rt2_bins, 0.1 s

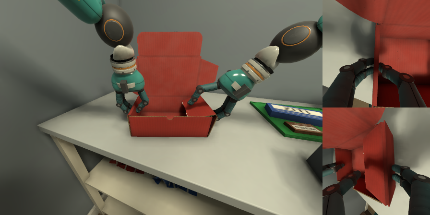R 514 -134 896, 27 56 -78, -2 -81 -59, 70, tips 0 -44 146, 12 43 147, -12 44 146. L 532 93 883, 28 0 -96, -2 -100 0, 3, tips 0 10 144, 12 -10 146, -12 -10 146. Base. Head 0 28. Camera 199 0 1067, 88 0 -47, 0 -100 0

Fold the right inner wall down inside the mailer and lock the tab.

0 128 129 128 134 130 128 116 128 128 128 128 128 128 128 128 128 128 128 128 128 128 128 255 128 128 128 128 128 128 128 128 128 128 128 128 128 128
